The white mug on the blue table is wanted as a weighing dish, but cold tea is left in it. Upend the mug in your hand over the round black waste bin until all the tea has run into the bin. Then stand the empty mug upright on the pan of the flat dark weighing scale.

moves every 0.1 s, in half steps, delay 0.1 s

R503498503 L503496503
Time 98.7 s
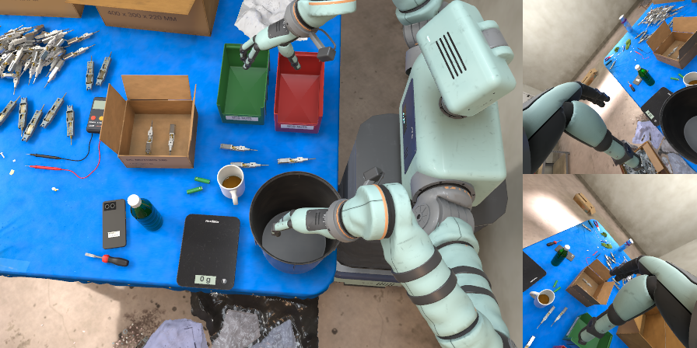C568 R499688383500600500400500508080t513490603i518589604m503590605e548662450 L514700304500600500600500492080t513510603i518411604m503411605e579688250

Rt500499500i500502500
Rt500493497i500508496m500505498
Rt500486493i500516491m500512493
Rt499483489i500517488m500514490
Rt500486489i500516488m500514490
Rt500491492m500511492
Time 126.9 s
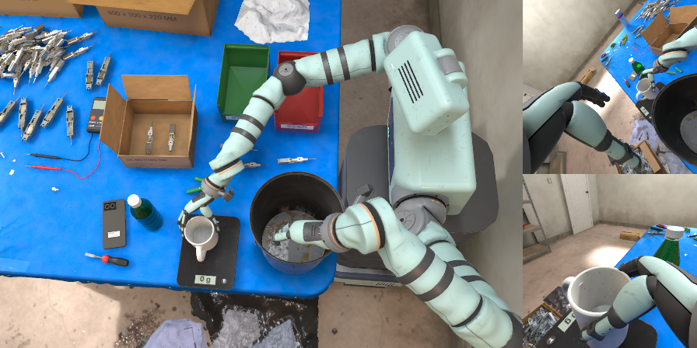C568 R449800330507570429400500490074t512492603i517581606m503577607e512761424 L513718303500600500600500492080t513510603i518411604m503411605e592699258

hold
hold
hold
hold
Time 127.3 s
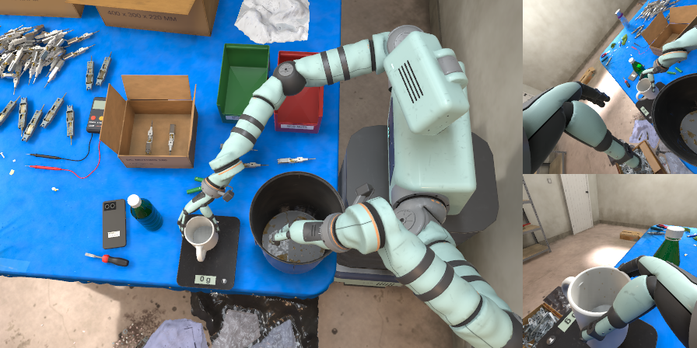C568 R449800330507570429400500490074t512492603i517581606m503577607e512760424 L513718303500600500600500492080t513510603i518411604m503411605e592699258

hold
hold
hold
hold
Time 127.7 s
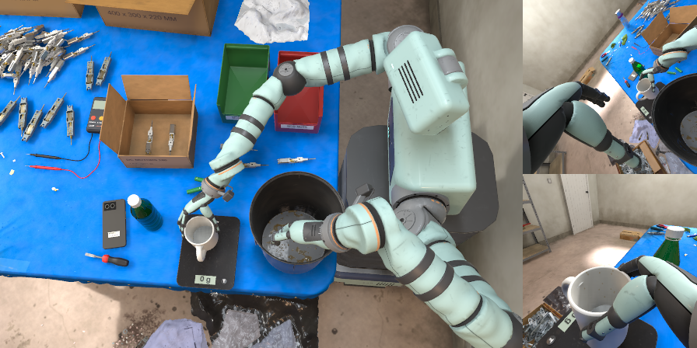C568 R449800330507570429400500490074t512492603i517581606m503577607e512760424 L513718303500600500600500492080t513510603i518411604m503411605e592699258

hold
hold
hold
hold
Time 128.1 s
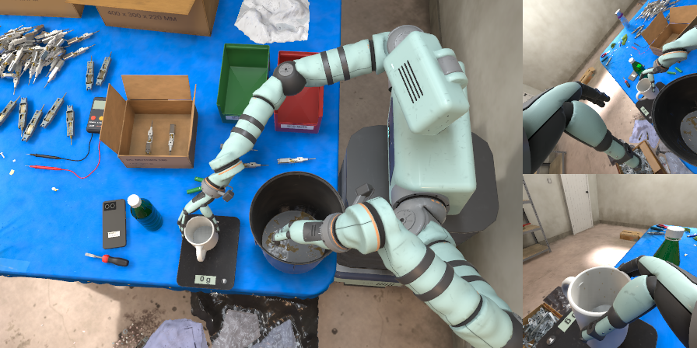C568 R449800330507570429400500490074t512492603i517581606m503577607e512760424 L513718303500600500600500492080t513510603i518411604m503411605e592699258

hold
hold
hold
hold
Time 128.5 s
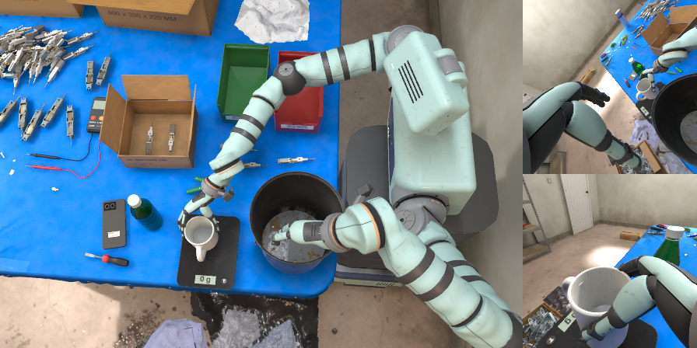C568 R449800330507570429400500490074t512492603i517581606m503577607e512760424 L513718303500600500600500492080t513510603i518411604m503411605e592699258

hold
hold
hold
hold
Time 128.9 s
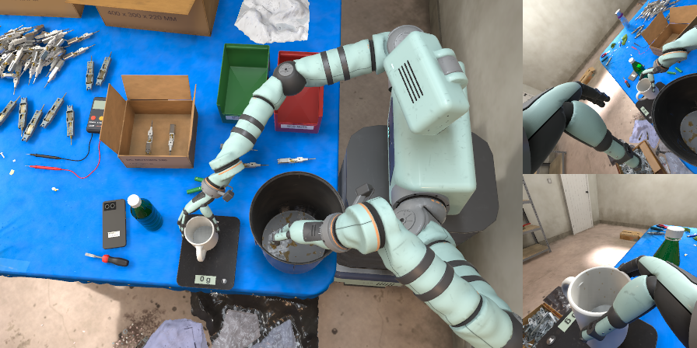C568 R449800330507570429400500490074t512492603i517581606m503577607e512760424 L513718303500600500600500492080t513510603i518411604m503411605e592699258

hold
hold
hold
hold
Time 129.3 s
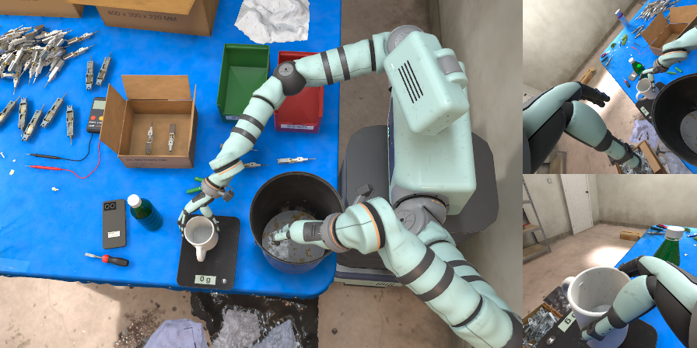C568 R449800330507570429400500490074t512492603i517581606m503577607e512760424 L513718303500600500600500492080t513510603i518411604m503411605e592699258

R504504501
R504518501
R504530501498500502500
R504540501
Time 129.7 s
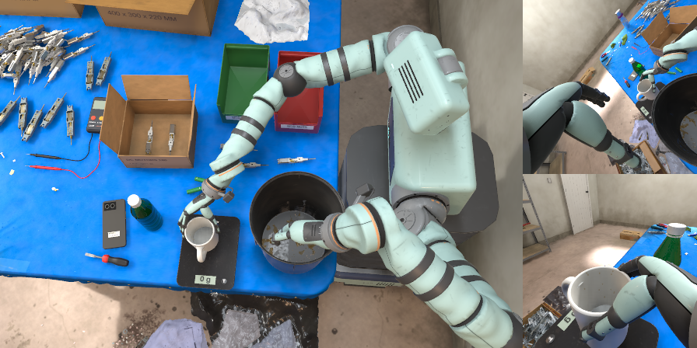C568 R449802329507570429400500490074t512492603i517581606m503577607e512762423 L514718303500600500600500492080t513510603i518411604m503411605e592699258

R504546501
R504544501
R504534501
R503526503
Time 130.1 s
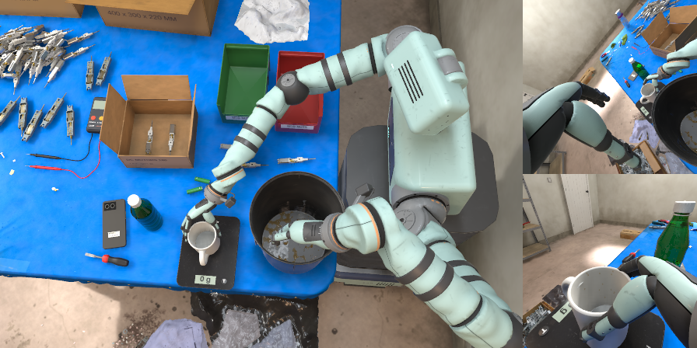C568 R449814329507569428401500490074t512492603i517581606m503577607e515769419 L513718303500600500600500492080t513510603i518411604m503411605e592699258

R505520503
R505512503
R503504503
R503500503500502500500
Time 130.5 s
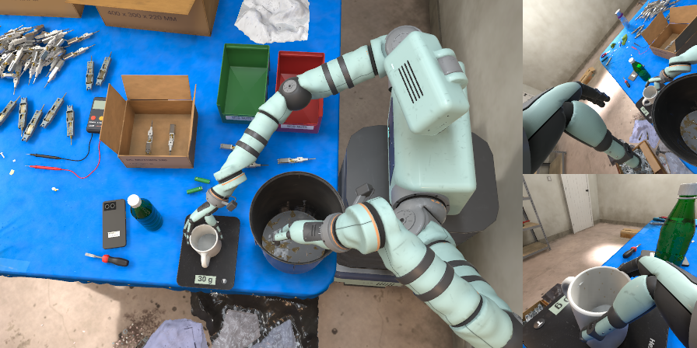C568 R449818329507569428401499490074t512492604i517581606m503577607e516771418 L514718303500600500600500492080t513510603i518411604m503411605e592699258

hold
hold
hold
Rt500515503i499490502m501492500
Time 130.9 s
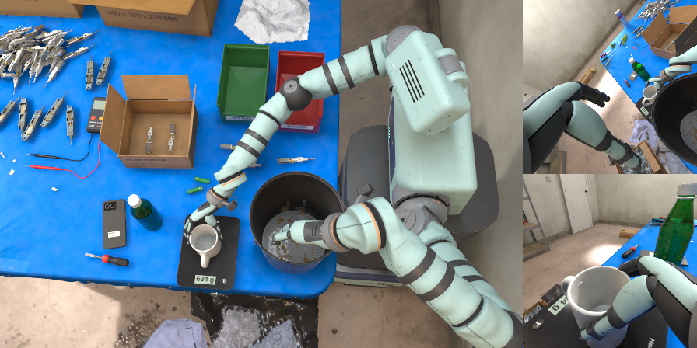C568 R449818329506569428400499491074t513492604i517581606m503577607e516771418 L514718303500600500600500492080t513510603i518411604m503411605e591699258

Rt500501500i500499500m500499500
Rt500499500i500500501m500501500
Rt500499500i500499500m499502500
Ri500501500m499502500
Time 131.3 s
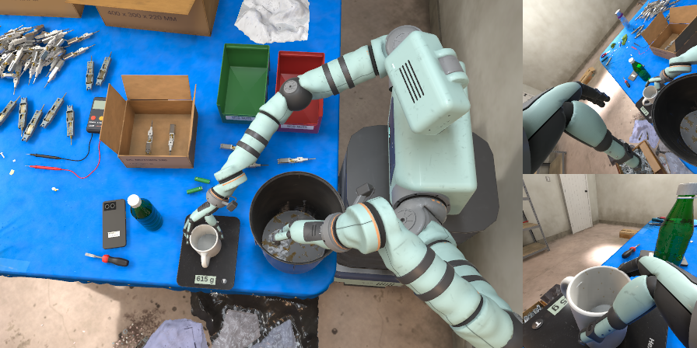C568 R449818329506569428400499491079t513489603i517583606m503578607e516771418 L514718304500600500600500492080t513510603i518411604m503411605e591699258

Rt500501500i500501500m500503500
Rt500498499i500510496m500512499
Rt500495496i500514492m501515496
Rt500494496i500515492
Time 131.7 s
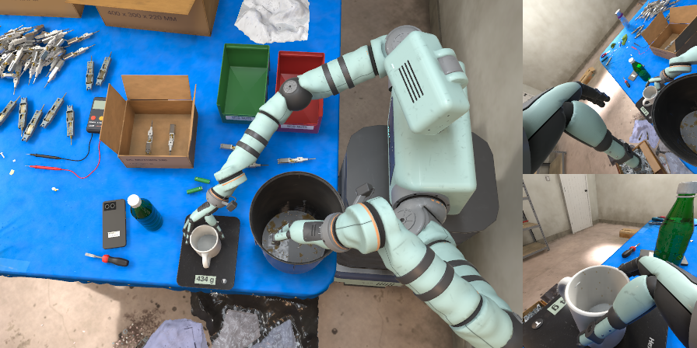C568 R449819329506569428400500491080t513486602i517589604m503585607e516771418 L514718304500600500600500492080t513510603i518411604m503411605e591699258

Rt500497498i500507496m500507497
Rt502501500i500499500m500503498
Rt500502501i500495502
Rt499502501i500496502
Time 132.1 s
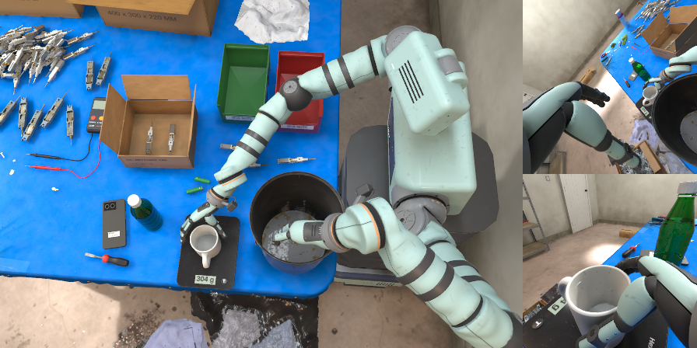C568 R449819329506569428400500491080t514482599i517597600m503595603e516771418 L514718303500600500600500492080t513510603i518411604m503411605e591699258

Rt500501501
Rt502500501
Rt500501500
R503494507t499495497i500506496m500507496
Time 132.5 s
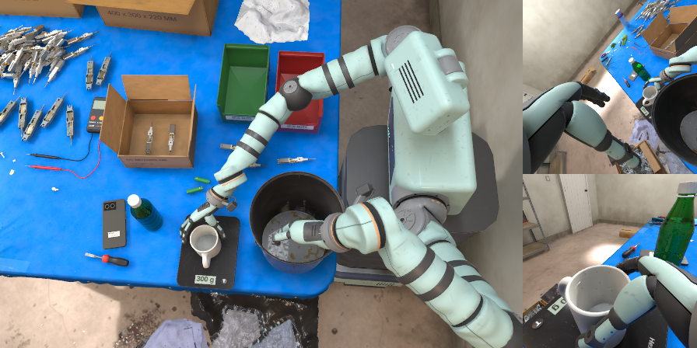C568 R449819329506569428400500491080t514483600i517595601m503595602e516771418 L514718303500600500600500492080t513510603i518411604m503411605e592699258

R503486515t500494496
R501474525t499494496
R501464535498498500500t499497498
R500454545t499499499
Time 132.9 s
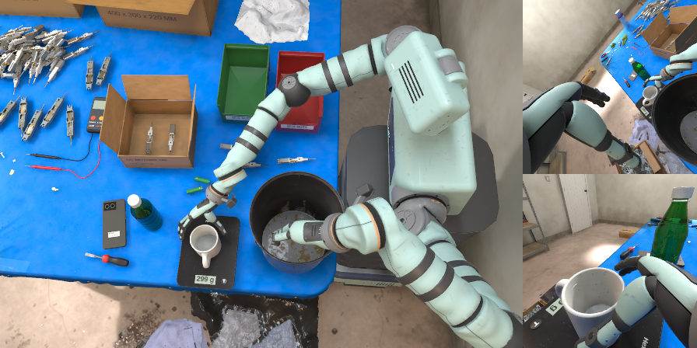C568 R449816332506569428400499491080t513478597i518600597m503601599e515770422 L514718303500600500600500492080t513510603i518411604m503411605e591699258

R501444553
R500444557500500500500
R499450551500502502500
R502458539
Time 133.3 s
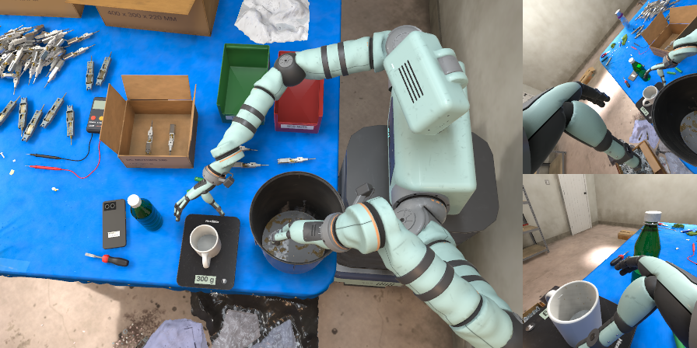C568 R448806343506569428400499491080t512478596i518601597m503602598e512764436 L514718304500600500600500492080t513510603i518411604m503411605e592699258

R502468529
R502480519
R502490509
hold
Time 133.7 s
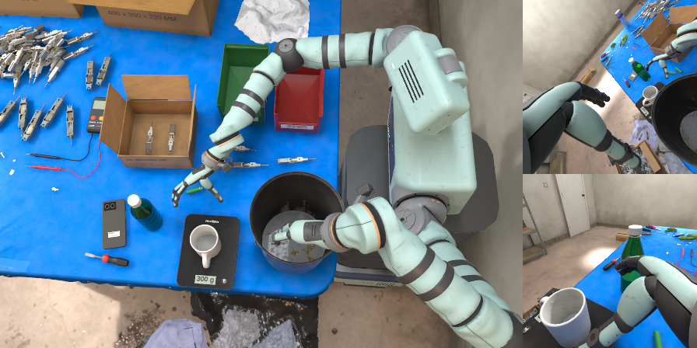C568 R447799349505569427400499492080t512478596i518601597m503602598e512761443 L514718304500600500600500492080t513510603i518411604m503411605e591699258

R504496501
hold
hold
hold
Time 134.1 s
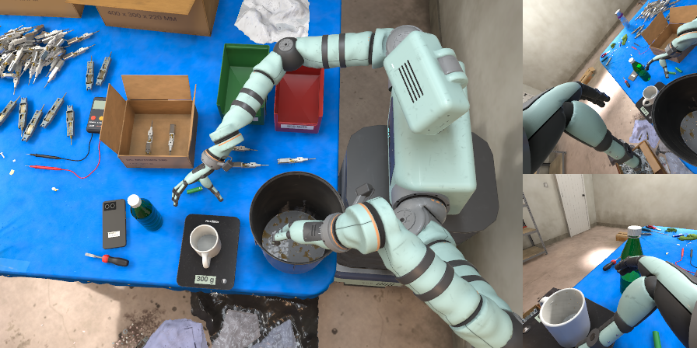C568 R447799349505569427400499491080t512478596i518601597m503602598e512760443 L514718303500600500600500492080t513510603i518411604m503411605e591699258

hold
hold
hold
hold
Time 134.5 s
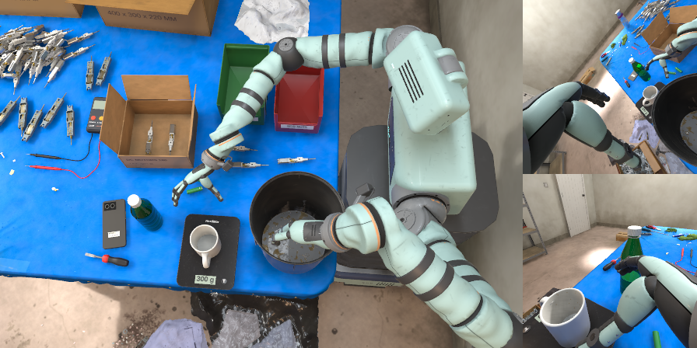C568 R447799349505569427400499491080t512478596i518601597m503602598e512760443 L514718304500600500600500492080t513510603i518411604m503411605e592699258

hold
hold
hold
hold
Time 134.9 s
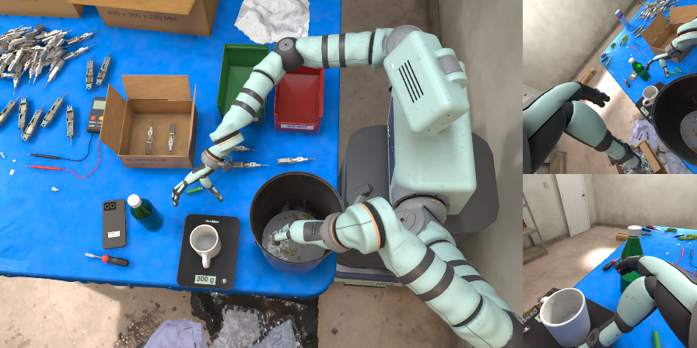C568 R447799349505569427400499491080t512478596i518601597m503602598e512760443 L514718304500600500600500492080t513510603i518411604m503411605e592699258

hold
hold
hold
hold
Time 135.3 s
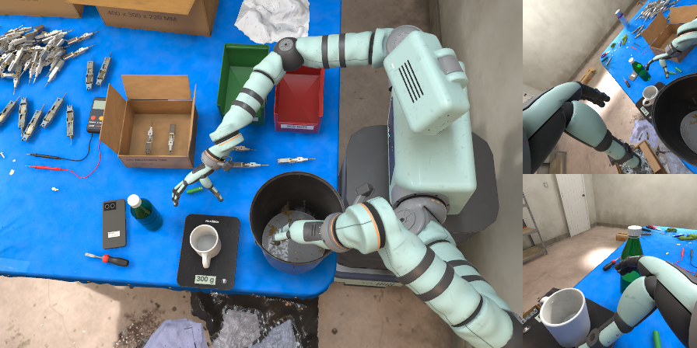C568 R447799349505569427400499491080t512478596i518601597m503602598e512760443 L514718304500600500600500492080t513510603i518411604m503411605e592699258

hold
hold
hold
hold
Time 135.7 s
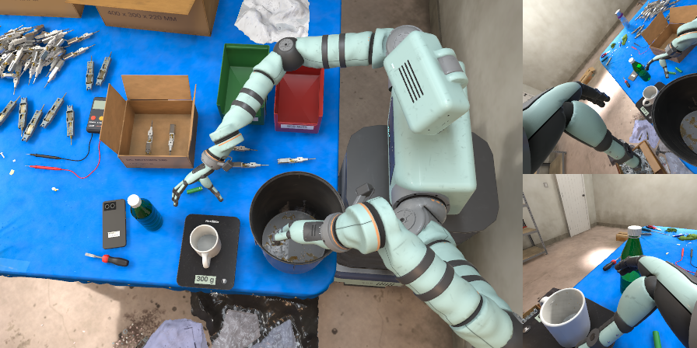C568 R447799349505569427400499491080t512478596i518601597m503602598e512760443 L514718304500600500600500492080t513510603i518411604m503411605e591699258

hold
hold
hold
hold
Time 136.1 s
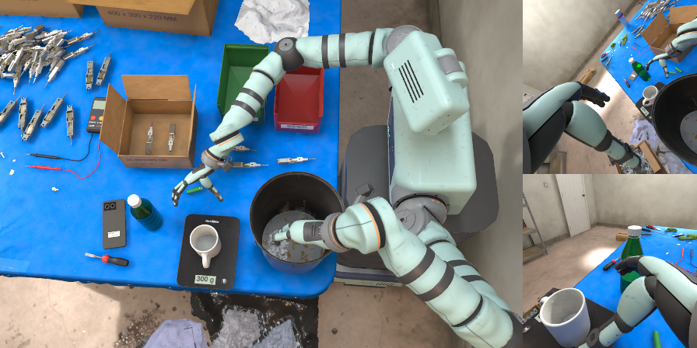C568 R447799349505569427400499491080t512478596i518601597m503602598e512760443 L514718304500600500600500492080t513510603i518411604m503411605e591699258

hold
hold
hold
hold
